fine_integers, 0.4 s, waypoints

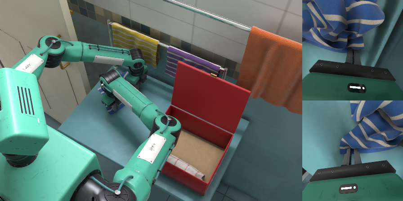R 562 144 16, 0 1 -100, 98 -18 0, 10. L 715 121 14, 0 0 -100, 100 -2 0, 2. Base. Camera -87 -480 1328, 48 31 -82, 53 -85 -1
56160,14400,1583,-24058,-20111,-47,958,71501,12090,1359,-22464,-21951,47,240,0,0,0

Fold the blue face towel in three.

56008,14401,3065,-24032,-20119,-52,3625,71401,12142,1039,-22457,-21924,82,0,2,-36,4
